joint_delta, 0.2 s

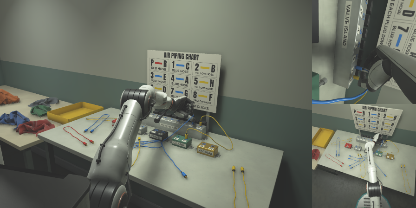R joints -1 57 53 -89 44 11, 947 -175 108, 14 -85 -50, 99 16 1, 9, tips 25 45 155, 25 89 157, 9 62 105, -14 57 94, -30 56 84. Torso joints 471. Base. Camera -350 -231 596, 93 21 -30, 23 -97 1

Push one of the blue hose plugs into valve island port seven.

R500499502499499502498t500502500i501497500m500500500r500500500l500499501 B500500500
